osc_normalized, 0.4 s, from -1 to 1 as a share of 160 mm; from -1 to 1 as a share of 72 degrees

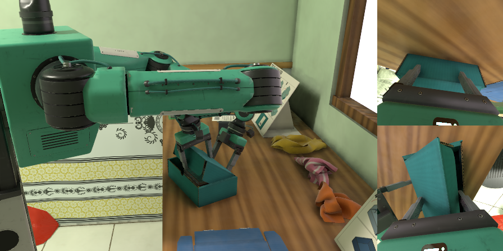R 493 -11 109, 19 0 -98, -98 -1 -19, 89. L 595 3 63, -49 -1 -87, 2 -100 0, 99. Base. Camera -17 -949 674, 42 83 -38, 89 -46 -1

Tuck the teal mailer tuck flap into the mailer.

[-0.002, -0.003, 0.000, 0.003, 0.061, 0.001, -0.59, 0.000, 0.000, 0.000, 0.000, 0.000, 0.000, -0.81, 0.000, 0.000, 0.000]
